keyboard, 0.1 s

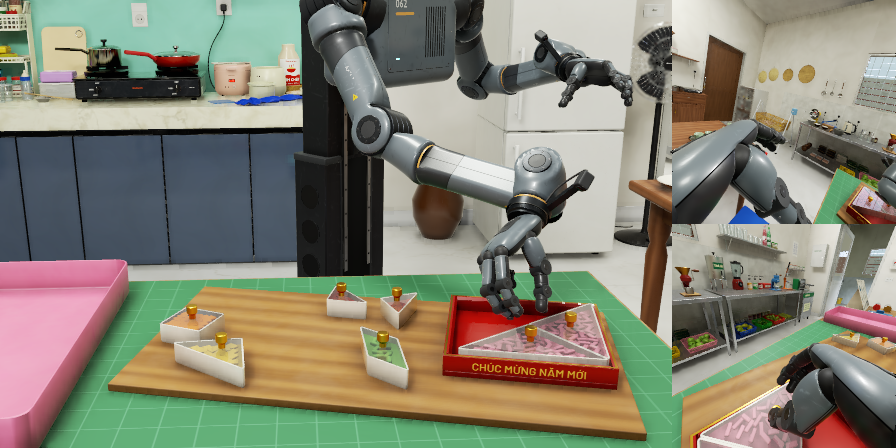R 264 409 999, 20 84 -50, -90 -5 -44, 32, tips 17 23 123, 26 71 125, 6 71 125, -13 40 66. L 521 188 1569, -27 55 -79, -84 27 47, 96, tips 17 13 122, 29 -106 123, 6 -107 125, -18 -107 121. Base. Camera 512, 0 28 96, 100 1 0

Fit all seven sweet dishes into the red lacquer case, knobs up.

R> a19 r8
